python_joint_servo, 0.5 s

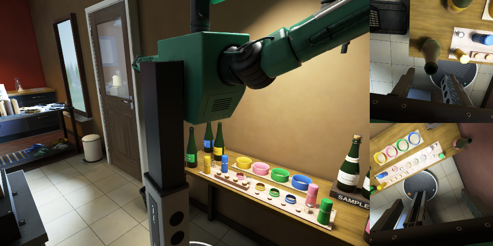R joints 143 56 -111 118 126 -98 59, 424 -267 718, 0 0 -100, 0 -100 0, 110. L joints 77 96 -115 143 59 -67 66, 263 390 313, 0 0 -100, 21 -98 0, 62. Torso joints 864. Base. Camera -431 -683 700, 49 82 -30, 85 -52 -2
right.servo_j([2.489, 0.981, -1.935, 2.061, 2.195, -1.716, 1.033])
right.gripper.move(0.110)
left.servo_j([1.349, 1.673, -2.009, 2.499, 1.025, -1.176, 1.146])
left.gripper.move(0.062)
torso.move(0.864)
base.move(0.000, 0.000, 0.000)

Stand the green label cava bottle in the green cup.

right.servo_j([2.465, 1.016, -1.956, 2.077, 2.151, -1.703, 1.053])
right.gripper.move(0.104)
left.servo_j([1.316, 1.647, -2.036, 2.471, 0.978, -1.134, 1.167])
